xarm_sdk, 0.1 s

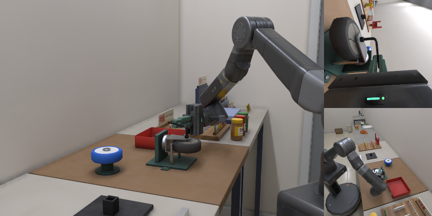R 609 154 132, -29 96 0, 0 0 100, 6. Base. Camera -367 689 375, 88 -43 -17, -44 -90 -1
arm.set_servo_cartesian([609.2, 154.3, 132.2, 90.0, -0.1, -163.4])
arm.set_gripper_position(44)
base.move(0.0, 0.0, 0.0)

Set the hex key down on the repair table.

arm.set_servo_cartesian([609.2, 154.1, 136.5, 90.0, -0.2, -163.4])
arm.set_gripper_position(0)
base.move(0.1, -0.1, 0.0)
